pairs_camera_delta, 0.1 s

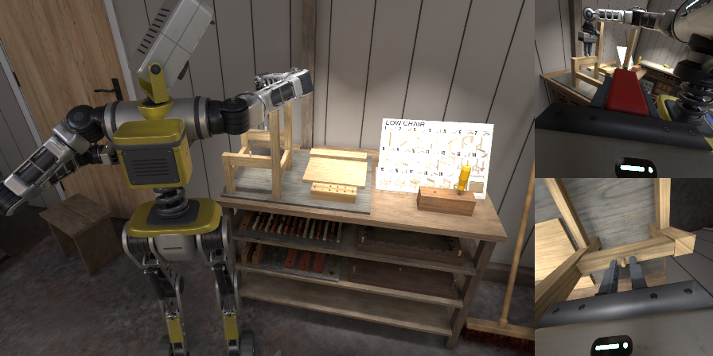R -7 -230 1569, 5 84 54, -97 -10 24, 20. L -466 -109 1271, 98 -16 12, 19 52 -83, 42. Base. Camera 1620, -4 -85 -53

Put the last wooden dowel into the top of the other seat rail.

R: position x=-1 y=-6 z=-4 | L: position x=+0 y=+0 z=+0 rotation rx=+0.0 ry=+0.1 rz=-0.1 grip=-10
